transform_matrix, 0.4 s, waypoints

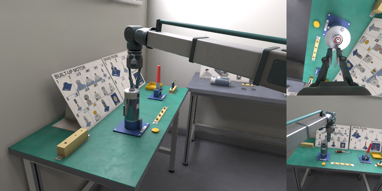R 810 -345 211, 0 0 -100, 92 40 0, 12. Base. Camera 452 498 500, 33 -88 -35, -93 -35 2
matrix: -0.400 0.916 0.003 0.810 0.916 0.400 0.000 -0.345 -0.001 0.003 -1.000 0.211; gripper: 0.012
base: 0.000 0.000 0.000

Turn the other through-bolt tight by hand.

matrix: -0.620 0.785 0.003 0.812 0.785 0.620 0.001 -0.344 -0.001 0.003 -1.000 0.211; gripper: 0.007
